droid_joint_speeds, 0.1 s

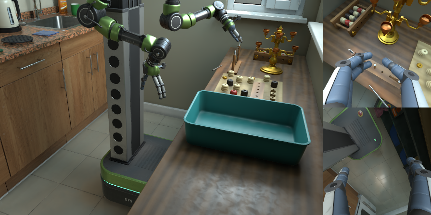R joints -5 -44 120 20 -108 31, 117 -183 804, 5 -1 -100, 90 -44 5, 126, tips 0 -75 146, 12 74 147, -12 74 147. L joints 55 -9 112 54 -90 51, 429 483 944, 60 29 -74, 42 -91 -2, 22, tips 0 20 146, 12 -19 146, -12 -19 146. Torso joints 703. Base. Camera 598 -1356 1376, -30 83 -46, 93 36 3

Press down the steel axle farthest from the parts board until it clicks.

[0.00, 0.00, 0.00, 0.00, 0.00, 0.00, 0.00, 0.000, 0.000, 0.000, 0.000, 0.000, 0.000, 0.000, 0.000, 0.000, -0.21, 0.23, -0.02, -0.48, 0.25, 1.42, 0.83, 0.000, 0.000, 0.000, 0.000, 0.000, 0.000, 0.000, 0.000, 0.000, 0.000, 0.000, 0.000, 0.00]
